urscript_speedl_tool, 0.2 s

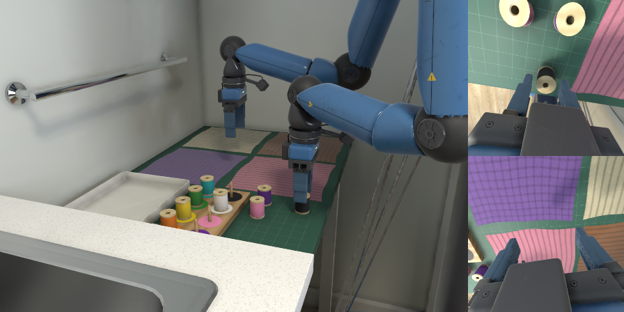R -5 324 1115, 0 100 0, 27 0 96, 94. L 144 388 805, 0 100 0, 35 0 94, 45. Base. Camera 437, -1 35 94, 100 3 0

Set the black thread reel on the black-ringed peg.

speedl(in_tool([0.000, 0.000, 0.000, 0.00, 0.00, 0.00]), a=5) # right
rq_move(0) # right
speedl(in_tool([-0.003, 0.004, 0.065, 0.00, 0.00, 0.00]), a=5) # left
rq_move(133) # left
set_base([0.000, 0.000, 0.00])
